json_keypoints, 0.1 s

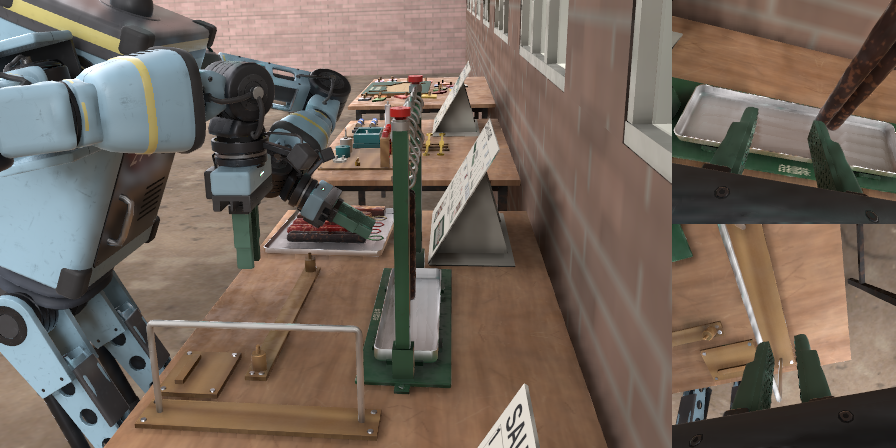R 372 -356 272, 0 0 -100, 1 -100 0, 20. L 465 109 166, 87 0 -50, 0 -100 0, 46. Base. Camera 633 -1212 576, -16 94 -29, 99 16 -4
{"right": {"points": [372.2, -356.0, 391.5, 371.8, -335.9, 271.5, 372.1, -376.0, 271.5]}, "left": {"points": [361.0, 109.7, 226.3, 464.8, 76.3, 166.2, 465.0, 142.2, 166.2]}, "base": [0.0, 0.0, 0.000]}

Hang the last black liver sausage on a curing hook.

{"right": {"points": [372.2, -355.9, 392.0, 371.9, -335.8, 272.0, 372.2, -375.8, 272.0]}, "left": {"points": [356.3, 159.0, 235.3, 449.3, 126.0, 159.4, 449.6, 191.9, 159.7]}, "base": [0.0, 0.2, 0.000]}
